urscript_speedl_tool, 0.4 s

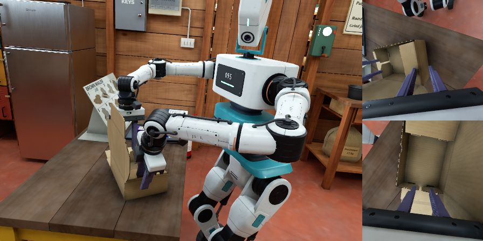R -182 465 919, 2 100 -8, -89 -1 -46, 43. L -88 462 699, -19 90 39, 40 43 -81, 40. Base. Camera 541, 3 34 94, 100 -8 0

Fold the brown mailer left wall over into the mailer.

speedl(in_tool([0.000, 0.000, 0.000, 0.00, 0.00, 0.00]), a=5) # right
rq_move(164) # right
speedl(in_tool([0.002, -0.042, 0.023, -0.29, 0.01, 0.00]), a=5) # left
rq_move(180) # left
set_base([0.000, 0.000, 0.000])
